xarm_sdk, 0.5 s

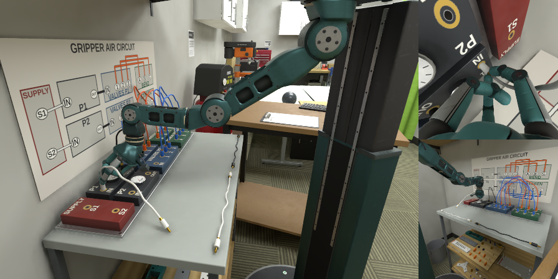R 690 -198 931, 71 14 -69, 69 5 72, 17, tips 0 29 105, 10 6 150, -9 5 150. Base. Camera 588 579 1350, -29 -89 -36, -95 31 0
arm.set_servo_cartesian([689.6, -197.9, 930.8, 133.5, -3.8, 97.9])
arm.set_gripper_position(101)
arm.move_thumb(0.0, 29.3, 104.7)
arm.move_index(9.6, 5.6, 149.9)
arm.move_middle(-9.3, 5.4, 149.8)
base.move(0.0, 0.0, 0.0)

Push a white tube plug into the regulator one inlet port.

arm.set_servo_cartesian([688.7, -197.3, 934.0, 133.4, -3.8, 97.9])
arm.set_gripper_position(176)
arm.move_thumb(0.0, 29.3, 106.7)
arm.move_index(18.5, 10.5, 149.0)
arm.move_middle(-18.3, 10.4, 149.1)
